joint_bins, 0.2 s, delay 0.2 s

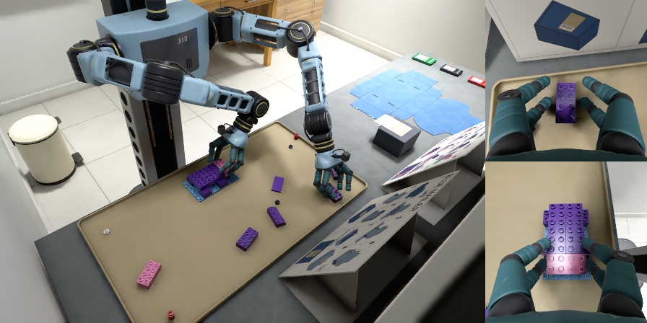R joints 100 -13 -120 78 -77 99 85, 391 -20 64, 2 -62 -78, -100 -1 -1, 43, tips 19 -29 131, 19 30 131, -19 36 132, -19 -37 132. L joints 95 34 -123 75 -112 31 -36, 684 213 41, 62 -9 -78, -14 -99 0, 45, tips 19 31 131, 19 -31 131, -19 -31 131, -19 30 131. Torso joints 617. Base. Camera 987 -468 805, -53 48 -70, 64 77 4

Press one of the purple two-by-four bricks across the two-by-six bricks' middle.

130 129 130 129 129 130 128 117 128 122 128 128 134 128 128 133 131 128 123 131 128 128 128 128 128 128 128 89 128 123 128 128 133 127 128 133 128 128 122 128 128 128 128 128
